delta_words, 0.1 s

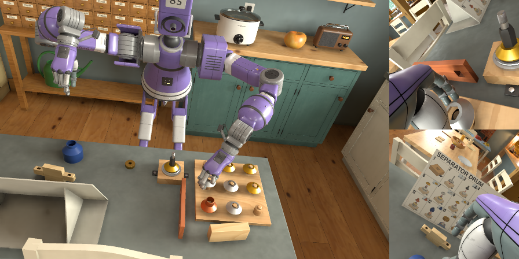R -342 582 877, 0 100 0, -5 0 -100, 23, tips 15 21 124, 16 73 125, 6 44 74, -10 40 66. L 173 835 748, 0 100 -1, 68 1 73, 54, tips 15 -12 125, 24 -81 126, 6 -80 126, -10 -40 64. Base. Camera 888, 9 62 78, 99 -14 0

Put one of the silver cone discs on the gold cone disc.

R right 0 open 1t500500500i500500500m499500499r500500500 L left 6 up 28 away 2 cw 1 close 4t500498500i500501500m500502500r500500499 B500500500
